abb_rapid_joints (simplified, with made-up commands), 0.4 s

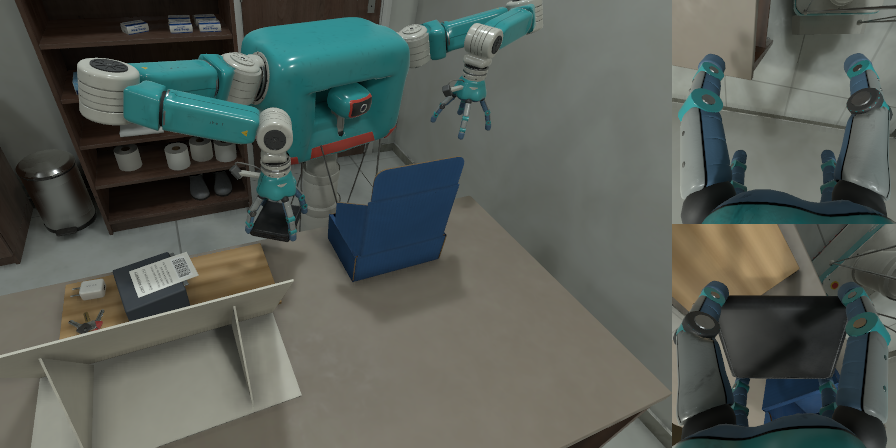R joints 82 90 -80 138 95 -77 -26, 320 -319 937, 1 0 -100, -1 100 0, 122, tips 0 -69 124, 68 0 124, 0 66 125, -66 0 125. L joints 97 82 -73 138 -68 86 -59, 301 252 1026, 0 0 -100, -72 -70 0, 126, tips 0 73 123, 72 0 123, 0 -73 123, -73 0 123. Torso joints 411. Base. Camera 954 -630 1531, -61 45 -65, 55 83 6
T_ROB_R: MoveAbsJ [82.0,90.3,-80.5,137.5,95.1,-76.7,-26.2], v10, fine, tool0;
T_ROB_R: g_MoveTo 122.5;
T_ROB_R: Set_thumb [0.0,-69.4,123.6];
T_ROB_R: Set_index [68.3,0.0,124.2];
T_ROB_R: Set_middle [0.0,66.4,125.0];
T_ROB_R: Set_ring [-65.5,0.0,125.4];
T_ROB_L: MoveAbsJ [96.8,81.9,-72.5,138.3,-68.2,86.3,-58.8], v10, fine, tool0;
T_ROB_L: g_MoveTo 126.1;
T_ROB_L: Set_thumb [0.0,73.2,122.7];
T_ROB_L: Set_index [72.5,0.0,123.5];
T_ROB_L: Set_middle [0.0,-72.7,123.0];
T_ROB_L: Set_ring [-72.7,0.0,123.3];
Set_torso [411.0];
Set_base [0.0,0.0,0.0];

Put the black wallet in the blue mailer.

T_ROB_R: MoveAbsJ [88.6,69.5,-79.1,136.2,96.2,-80.0,13.9], v300, fine, tool0;
T_ROB_R: g_MoveTo 107.7;
T_ROB_R: Set_thumb [1.0,-39.4,127.6];
T_ROB_R: Set_index [21.3,-3.0,125.2];
T_ROB_R: Set_middle [3.0,19.4,125.0];
T_ROB_R: Set_ring [-20.5,-3.0,125.4];
T_ROB_L: Set_thumb [0.0,72.7,122.6];
T_ROB_L: Set_index [72.8,0.0,123.4];
T_ROB_L: Set_middle [0.0,-73.6,122.9];
T_ROB_L: Set_ring [-72.4,0.0,123.4];
Set_base [-0.2,0.0,0.0];
